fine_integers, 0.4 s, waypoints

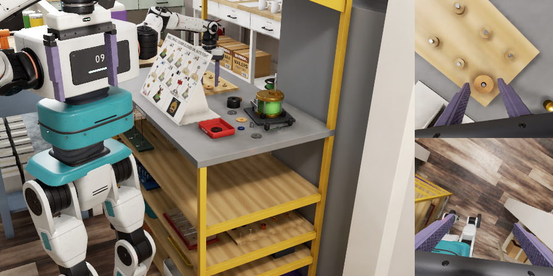R 385 -214 391, 0 0 -100, 0 -100 0, 128. L -129 775 43, 0 0 -100, 87 49 0, 60. Base. Camera 1231 -768 727, -60 68 -43, 75 67 1
38464,-21416,39061,-31413,0,-9,12800,-12942,77471,4307,15915,27079,25,5967,0,0,0

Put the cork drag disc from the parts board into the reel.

38469,-21455,39042,-31413,1,-3,12800,-12889,77486,3412,15918,27099,44,5967,0,-1,2
